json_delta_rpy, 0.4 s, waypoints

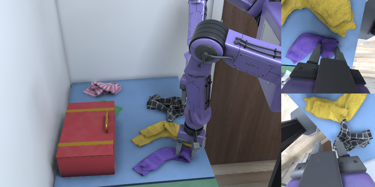R 354 -106 119, 0 -1 -100, 96 -28 0, 48. L 373 96 20, 15 -1 -99, -99 9 -15, 47. Base. Camera 435 950 890, 10 -82 -57, -99 -11 -2

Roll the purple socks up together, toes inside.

{"right": {"position": {"x": 0.2, "y": 0.2, "z": 0.1}, "rotation": {"roll": 0.0, "pitch": 0.1, "yaw": 0.0}}, "left": {"position": {"x": -5.9, "y": 0.1, "z": -0.4}, "rotation": {"roll": -0.4, "pitch": -2.9, "yaw": 0.1}, "grip": 0.32}}
